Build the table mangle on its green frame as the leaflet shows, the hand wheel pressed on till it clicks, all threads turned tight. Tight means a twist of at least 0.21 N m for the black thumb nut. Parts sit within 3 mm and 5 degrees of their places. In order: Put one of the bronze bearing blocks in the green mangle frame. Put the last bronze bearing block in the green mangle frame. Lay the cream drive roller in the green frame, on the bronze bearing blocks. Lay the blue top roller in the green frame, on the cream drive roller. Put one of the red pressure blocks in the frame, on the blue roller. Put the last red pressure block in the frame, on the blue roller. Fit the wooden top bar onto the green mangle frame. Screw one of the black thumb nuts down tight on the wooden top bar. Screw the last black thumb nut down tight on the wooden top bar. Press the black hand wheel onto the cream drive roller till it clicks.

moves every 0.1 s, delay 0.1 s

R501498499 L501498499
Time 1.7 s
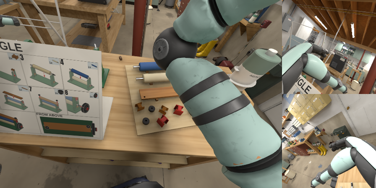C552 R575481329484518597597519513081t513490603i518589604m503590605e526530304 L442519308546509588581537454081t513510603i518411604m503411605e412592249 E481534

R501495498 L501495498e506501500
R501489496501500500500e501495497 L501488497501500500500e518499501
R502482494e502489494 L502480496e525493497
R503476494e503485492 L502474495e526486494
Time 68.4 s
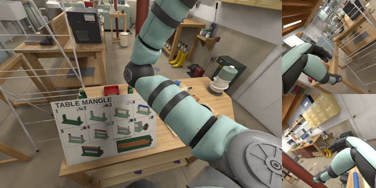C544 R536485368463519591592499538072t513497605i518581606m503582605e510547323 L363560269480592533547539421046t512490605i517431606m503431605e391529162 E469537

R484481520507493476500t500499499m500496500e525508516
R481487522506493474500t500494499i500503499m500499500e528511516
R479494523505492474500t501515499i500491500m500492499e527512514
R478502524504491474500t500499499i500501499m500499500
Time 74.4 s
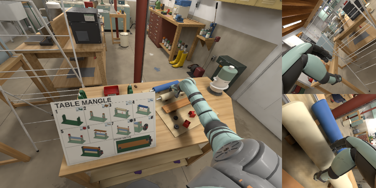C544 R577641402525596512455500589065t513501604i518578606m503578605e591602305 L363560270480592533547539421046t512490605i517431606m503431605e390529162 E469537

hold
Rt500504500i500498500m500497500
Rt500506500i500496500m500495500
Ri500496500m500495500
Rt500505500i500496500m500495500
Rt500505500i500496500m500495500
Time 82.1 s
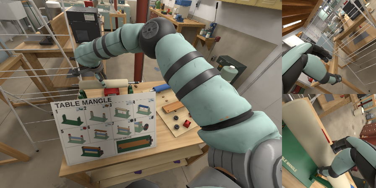C544 R462598367532593484477524594041t513513605i519566605m503567605e517522321 L364560269480592533547539421046t512490605i517431606m503431605e392528162 E469537

R502506501501499497500
R502515503501499495500e493522503
R502519502e496523505
R502518500501500499500
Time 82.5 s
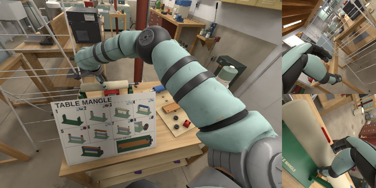C544 R463604368537592485478525594041t513513605i519566605m503567605e515528322 L364560269480592533547539421046t512490605i517431606m503431605e392528162 E469537

R502514499
R502511498500500500500
R502512498
R501515499
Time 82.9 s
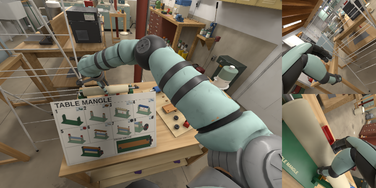C544 R463612368537592485478524594041t514513605i519566605m503567605e514533323 L364560269480592533547539421046t512490605i517431606m503431605e392528162 E469537

R501519499
R501523499
R502524499
R502522499
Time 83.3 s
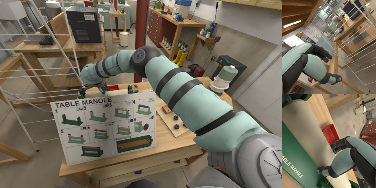C544 R463623368538591485478525594041t514513605i519566605m503567605e512541323 L364560269480592533547539421046t512490605i517431606m503431605e392528162 E469537

R501515499
R501509499e500517501
R502506499e501513501
R502505500e498510499
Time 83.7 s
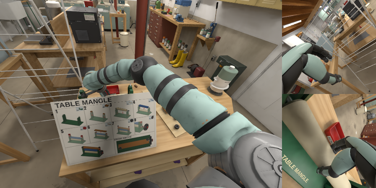C544 R463630368537592485478524594041t514513605i519566605m503567605e512547323 L364560269480592533547539421046t512490605i517431606m503431605e392528162 E469537

R501505499e497509498
R501504499e497508498
hold
hold
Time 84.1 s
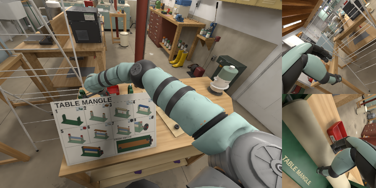C544 R463633368537592485478524594041t514513605i519566605m503567605e511549323 L364560269480592533547539421046t512490605i517431606m503431605e392528162 E469537

hold
R502498499t500521495i499486497m500491498
Rt499500500i500499500m500499500
Rt500499500i500501500m500501500
Rt500499500i500502500m500502500
Rt500499500i500502500m500502500
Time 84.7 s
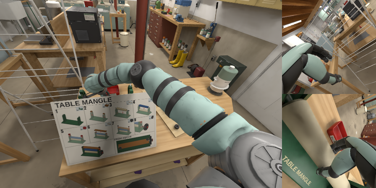C544 R463633368537592485478524594045t513510605i519568605m503568606e511550323 L364560269480592533547539421046t512490605i517431606m503431605e392528162 E469537

Rt500498500i500502500m500503500
Rt500491499i500508500m500508500
Rt500489500i499512500m500512500
Rt500491500i499509500m500508500
